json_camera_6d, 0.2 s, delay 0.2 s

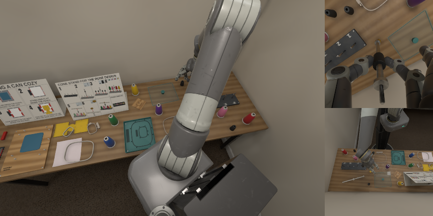R 194 -185 956, -4 52 86, -90 -39 19, 19, tips 0 -22 175, 30 94 176, 0 20 178, -30 94 176. Base. Head -36 58. Camera 981, 0 -53 -85
{"arm": {"position": [0.194, -0.185, 0.956], "rotation": [-0.426, 0.765, -0.483, -0.904, -0.386, 0.186], "gripper": 0.019, "thumb": [0.000, -0.022, 0.175], "index": [0.030, 0.094, 0.176], "middle": [0.000, 0.020, 0.178], "ring": [-0.030, 0.094, 0.176]}, "base": [0.000, 0.000, 0.000], "head": [-0.633, 1.015]}

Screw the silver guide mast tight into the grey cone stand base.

{"arm": {"position": [0.295, -0.195, 0.948], "rotation": [-0.155, 0.839, -0.521, -0.987, -0.153, 0.047], "gripper": 0.004, "thumb": [0.000, 0.002, 0.164], "index": [0.030, 0.094, 0.176], "middle": [0.000, -0.018, 0.157], "ring": [-0.030, 0.094, 0.176]}, "base": [0.000, 0.000, 0.000], "head": [-0.633, 1.015]}
